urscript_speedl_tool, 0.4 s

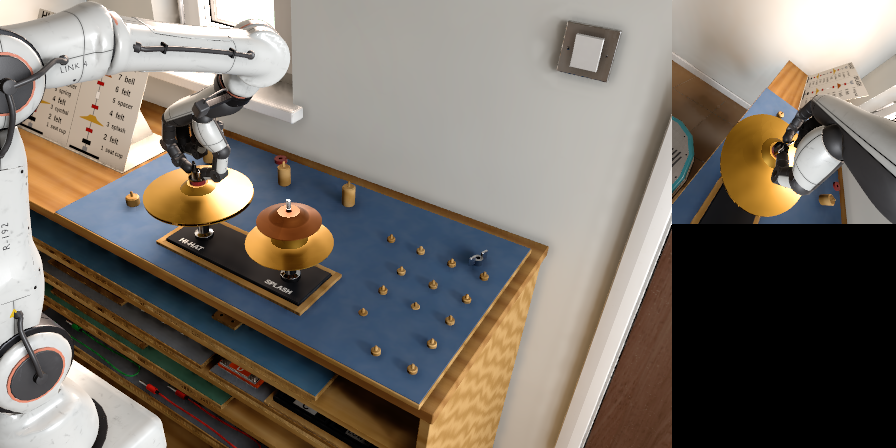R -241 597 992, -2 100 1, -83 -2 56, 8, tips 23 44 154, 25 86 155, 9 62 104, -14 57 92, -30 56 83. Base. Camera 752, 1 58 82, 100 -2 0

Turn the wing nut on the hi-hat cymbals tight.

speedl(in_tool([-0.001, -0.004, 0.000, 0.01, -0.03, 1.10]), a=5)
rq_move(255)
set_thumb([-0.001, 0.006, 0.001])
set_index([-0.001, -0.004, 0.002])
set_middle([0.000, 0.000, -0.011])
set_ring([0.000, 0.000, -0.012])
set_little([0.002, 0.003, -0.009])
set_base([0.000, 0.000, 0.000])
